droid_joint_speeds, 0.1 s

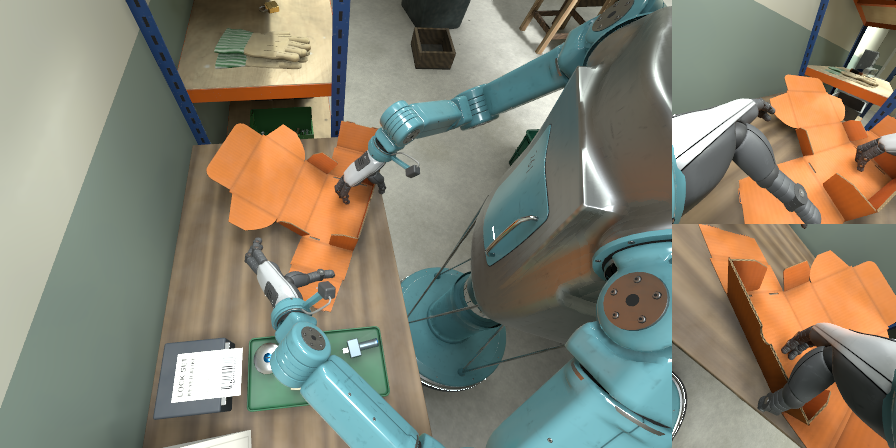R joints 35 18 -50 110 24 -91 27, 417 -55 27, -19 -11 -97, 85 47 -22, 76, tips 15 2 124, 21 93 125, 4 92 125. L joints 18 46 -19 102 86 -43 22, 491 191 101, -6 -82 -57, -100 7 0, 96, tips 15 33 110, 21 -128 108, 4 -125 112. Torso joints 307. Base. Camera 342 406 684, 15 -47 -87, -94 -34 2

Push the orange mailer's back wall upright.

[0.00, 0.00, 0.00, 0.00, 0.00, 0.00, 0.00, 0.20, 0.000, 0.000, 0.000, 0.000, 0.000, 0.000, 0.000, 0.000, 0.000, 0.00, 0.00, 0.00, 0.00, 0.00, 0.00, 0.00, 0.00, -0.002, 0.009, -0.013, 0.000, 0.000, 0.000, 0.000, 0.000, 0.000, 0.000, 0.000, 0.000, 0.00]
